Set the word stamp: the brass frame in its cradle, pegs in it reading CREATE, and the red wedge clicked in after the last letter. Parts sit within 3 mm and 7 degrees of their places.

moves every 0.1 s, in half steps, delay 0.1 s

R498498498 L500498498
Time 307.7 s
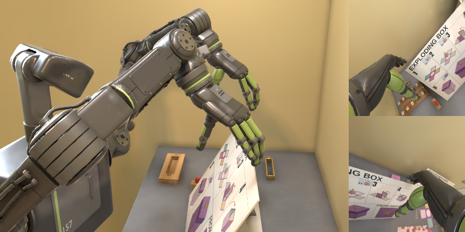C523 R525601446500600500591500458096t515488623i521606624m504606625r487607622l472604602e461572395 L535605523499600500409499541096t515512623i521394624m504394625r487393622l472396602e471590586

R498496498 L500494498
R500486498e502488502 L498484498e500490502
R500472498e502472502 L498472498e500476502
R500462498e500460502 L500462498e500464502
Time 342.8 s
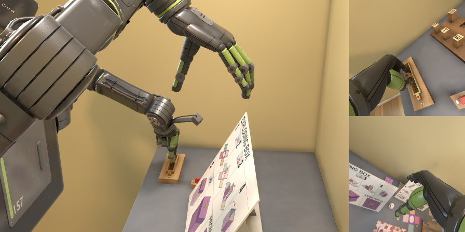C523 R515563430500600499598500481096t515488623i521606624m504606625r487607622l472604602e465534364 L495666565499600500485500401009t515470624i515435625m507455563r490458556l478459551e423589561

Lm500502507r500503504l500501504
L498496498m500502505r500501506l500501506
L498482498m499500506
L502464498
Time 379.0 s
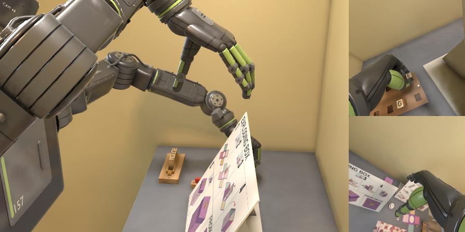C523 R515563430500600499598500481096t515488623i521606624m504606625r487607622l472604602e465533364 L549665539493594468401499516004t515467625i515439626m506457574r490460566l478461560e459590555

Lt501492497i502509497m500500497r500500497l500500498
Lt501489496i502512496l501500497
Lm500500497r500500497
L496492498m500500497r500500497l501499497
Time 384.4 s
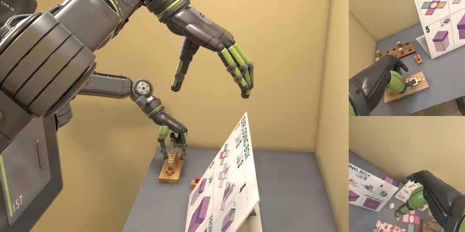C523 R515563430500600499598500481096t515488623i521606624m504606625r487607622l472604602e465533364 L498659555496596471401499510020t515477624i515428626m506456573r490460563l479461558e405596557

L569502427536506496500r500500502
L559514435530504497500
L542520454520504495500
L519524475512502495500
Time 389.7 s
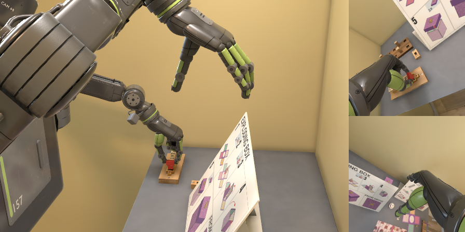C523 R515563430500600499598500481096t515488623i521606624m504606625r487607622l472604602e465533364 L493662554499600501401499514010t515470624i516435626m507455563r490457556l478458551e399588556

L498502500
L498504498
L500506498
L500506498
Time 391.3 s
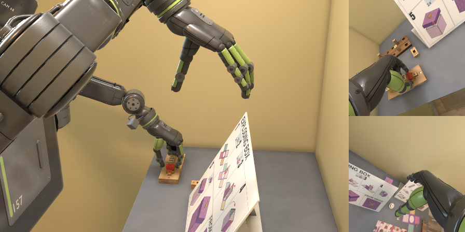C523 R515563430500600499598500481096t515488623i521606624m504606625r487607622l472604602e465533364 L493666554499600501401499514018t515476624i515430626m507456568r490459560l478460554e400588556

L500496498t500499500i500501500r500500502l500500502
L498490498m500500502r500500502
L496484498498498496500l501500501
L492478500487498481500r500500502l501500501e459528482
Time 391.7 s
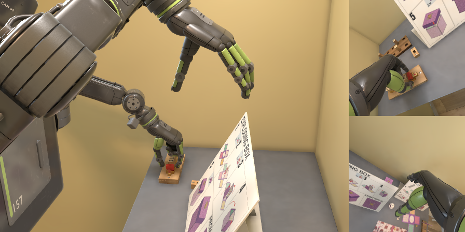C523 R515563430500600499598500481096t515488623i521606624m504606625r487607622l472604602e465533364 L493665554499600501401499514018t515476624i515430626m506457573r490459564l478460558e400588556

L490474502474500467500e436568467
L488478503474500467500
L492484500481500475500l500501501
L496492498489500486500
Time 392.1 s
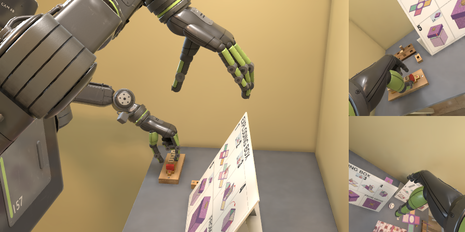C523 R515563430500600499598500481096t515488623i521606624m504606625r487607622l472604602e465533364 L492660554518597486403520511017t515476624i515430626m506456574r490459566l479460559e389599550

hold
L502498498
hold
hold
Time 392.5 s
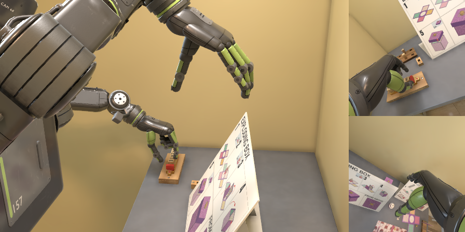C523 R515563430500600499598500481096t515488623i521606624m504606625r487607622l472604602e465533364 L492659554524595482404526510017t515476624i515430626m506456574r490460566l478461559e387604548

hold
Lt504498500i500497500m500500502
Lt527486498i500478499m500500514r500501504l501500501
Lt547466486i501452490m498471546r499491534l500501513
Lt545449469i506442479m496418543r494449553l492479540
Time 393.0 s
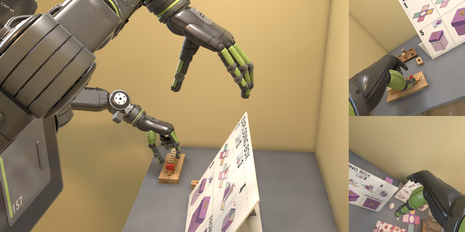C523 R515563430500600499598500481096t515488623i521606624m504606625r487607622l472604602e465533364 L492659554524595482404526510017t533468624i515415626m506457585r490461570l479461561e387604548

Lt520441457i509456477m499400512r493404529l483435536
Lt494453463i509475481m501428484r494414498l479423512
Lt486474480i506490490l488444487
Lt491493496i502500500m501494495r500488491l497480488
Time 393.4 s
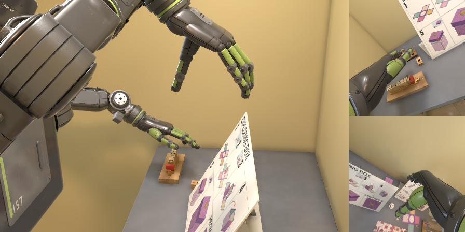C523 R515563430500600499598500481096t515488623i521606624m504606625r487607622l472604602e465533364 L492659554524595482404526510029t564402578i525360600m504355610r483367608l460392598e387604548

Lt498507506i494522519m499521513r501506505
Lt494521512i491555529m499569515r502544517l502519511
Lt483534511i492579521m501595481r505586496l512561508
Lt471542500i498568506m503573453r506582458l517574478
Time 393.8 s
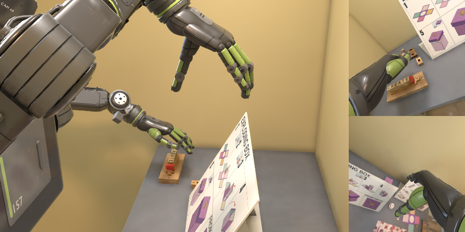C523 R515563430500600499598500481096t515488623i521606624m504606625r487607622l472604602e465533364 L492659554524595482404526510000t554413586i518398625m503405625r484394619l461396600e387604548

Lt473535494i501538497m502531456r506545447l513551458
Lt482522494i501515497l508515466
Lt491511498m500501494l503502488
Lt496502497i500502499r500500497l501500495
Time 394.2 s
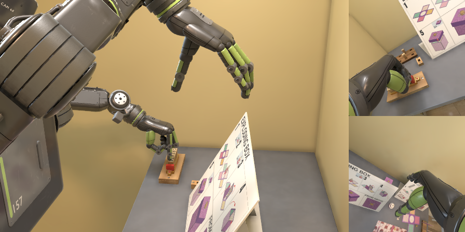C523 R515563430500600499598500481096t515488623i521606624m504606625r487607622l472604602e465533364 L492659554524595482404526510000t524454583i517450625m506457576r490459568l477461563e387604548

L500500498t498502498
L502504498i500501500
L502508498500500498500t499501499i500503499
L500510498i500502500
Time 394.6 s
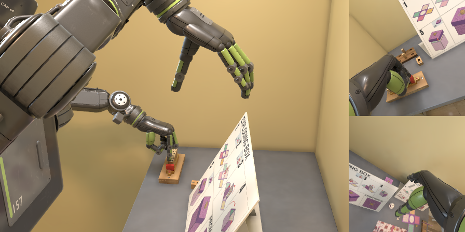C523 R515563430500600499598500481096t515488623i521606624m504606625r487607622l472604602e465533364 L492660554524595482404526510000t521456581i517451625m506457575r490459566l478461560e387604548

L500510498i500499500
L500508496i500499500
L500508498
L498508498
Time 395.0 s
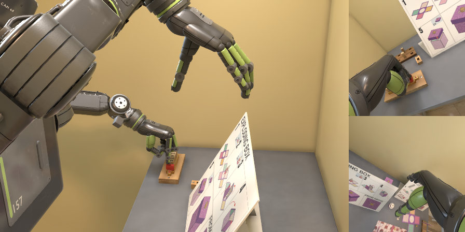C523 R515563430500600499598500481096t515488623i521606624m504606625r487607622l472604602e465533364 L492663554525595482404527510000t521456580i518454624m506457575r490459566l478461560e387606548

L498508498i500498501
L498510498
L498512498
L498518498i499497501
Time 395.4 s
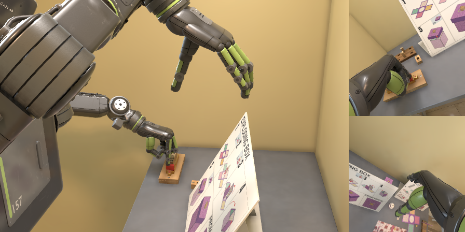C523 R515563429500600500598500481096t515488623i521606624m504606625r487607622l472604602e465533364 L492664554526595482404528510000t521456580i518454624m506457575r490459566l478461560e387607547

L498522498
L498526498i499497501
L498532498i499496501
L496534500
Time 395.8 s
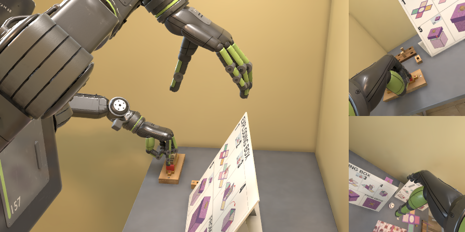C523 R514563429500600500598500481096t515488623i521606624m504606625r487607622l472604602e465533365 L492664554527595482405529510000t521456580i517454624m506457575r490459566l478461560e387608547

L502500500500500502500
L502498500500500504500
Li499496501
Li499497501
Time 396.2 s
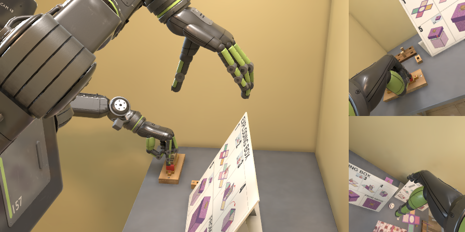C523 R515563430500600499598500481096t515488623i521606624m504606625r487607622l472604602e465534365 L492664554526595482404528510000t521456580i518454624m506457575r490459566l478461560e387608547

hold
Li499496501
L500496496500500502500
L500478496
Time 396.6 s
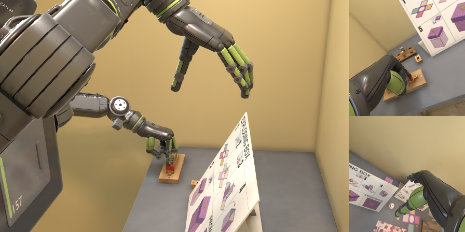C523 R515563430500600499598500481096t515488623i521606624m504606625r487607622l472604602e465533364 L492664554525595482404528510000t521456580i517453624m506457575r490459566l478461560e387607547

L498454498i499496501
L490428498i500498501
L476418501
L458430504i500499500
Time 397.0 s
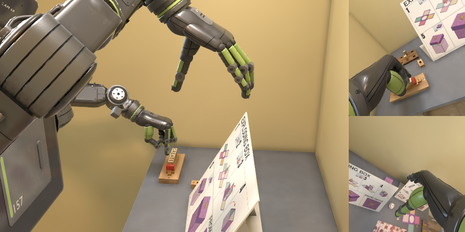C523 R515563430500600499598500481096t515488623i521606624m504606625r487607622l472604602e465533364 L491653554525595482404527510000t521456580i517452625m506457575r490459566l478461560e385602547

L450450506
L456470506
L470482503
L488492501
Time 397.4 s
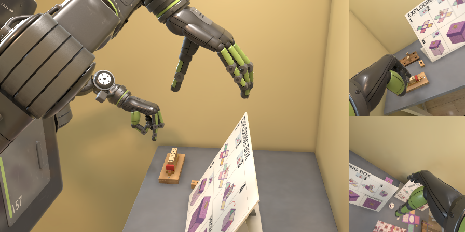C523 R515563430500600499598500481096t515488623i521606624m504606625r487607622l472604602e465533364 L481644556525595482404527510000t521456580i517452624m506457575r490459566l478461560e378599542

hold
hold
hold
L500498498
hold
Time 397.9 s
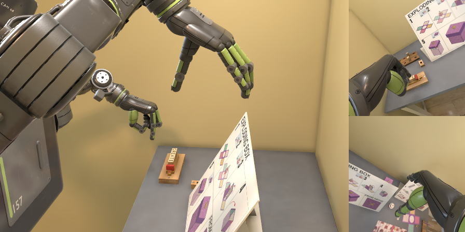C523 R515563430500600499598500481096t515488623i521606624m504606625r487607622l472604602e465533364 L480643556525595482404527510000t521456580i517452624m506457575r490459566l478461560e376599541

L502498498
hold
hold
hold
hold
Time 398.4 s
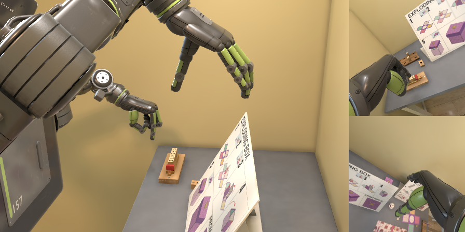C523 R515563430500600499598500481096t515488623i521606624m504606625r487607622l472604602e465533364 L480643556525595482404527510000t521456580i517452624m506457575r490459566l478461560e377599541

hold
hold
hold
hold
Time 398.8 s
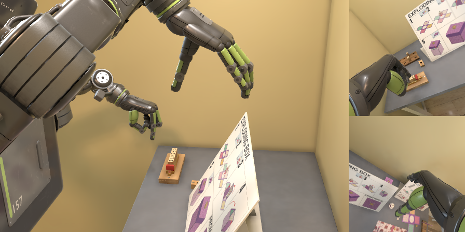C523 R515563430500600499598500481096t515488623i521606624m504606625r487607622l472604602e465533364 L480643556525595482404527510000t521456580i517452624m506457575r490459566l478461560e377599541

hold
hold
hold
hold
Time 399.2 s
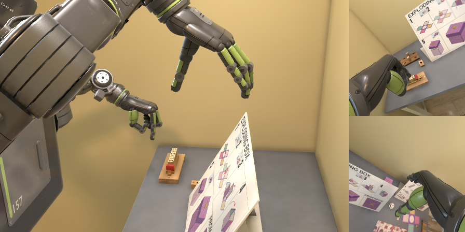C523 R515563430500600499598500481096t515488623i521606624m504606625r487607622l472604602e465533364 L480643556525595482404527510000t521456580i517452624m506457575r490459566l478461560e377599541

done
